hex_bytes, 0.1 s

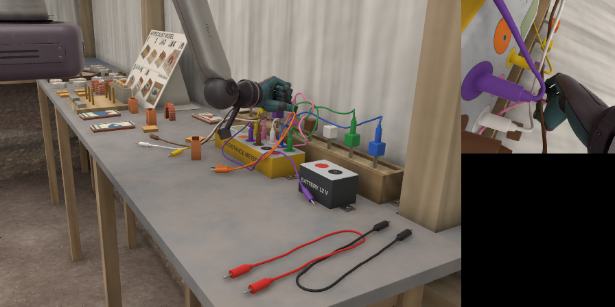R 172 234 1090, 96 28 5, -2 -9 100, 0, tips 14 37 104, 19 56 107, 6 45 62, -10 43 56, -22 42 51. Base. Camera 352, 0 31 95, 100 -1 0

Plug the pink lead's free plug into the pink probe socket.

800800800800800800FFF800800800800800800800800800800800800800800800800800800
